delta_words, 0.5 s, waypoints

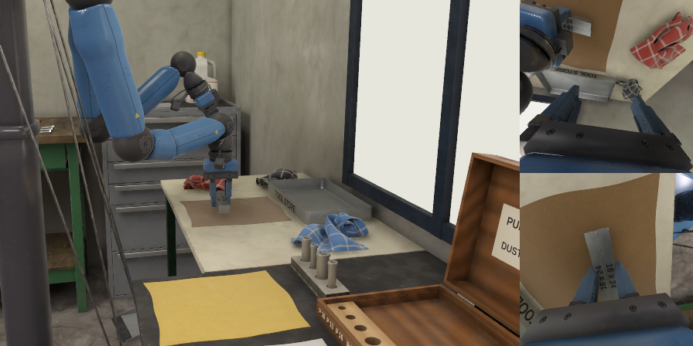R -109 456 1593, 0 100 0, -98 0 -21, 32. L -118 261 1729, 48 87 14, -28 0 96, 94. Base. Camera 1289, 0 23 97, 100 -1 0

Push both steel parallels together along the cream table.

R left 3 down 2 away 5 ccw 2 close 31 L right 0
